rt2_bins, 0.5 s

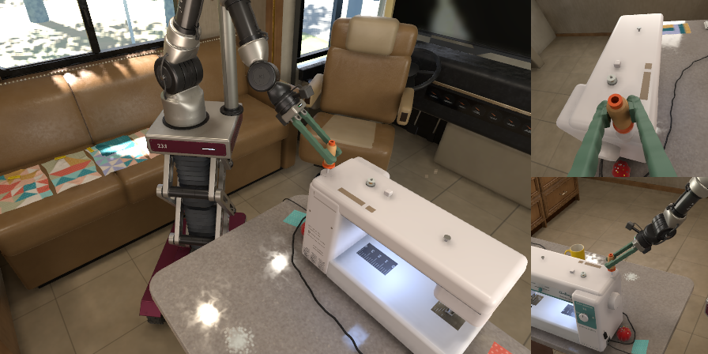R 378 496 380, 32 71 -62, 92 -40 1, 22. Camera 1116 394 869, -78 -7 -62, -10 99 1

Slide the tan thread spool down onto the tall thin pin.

0 129 128 118 128 128 128 205
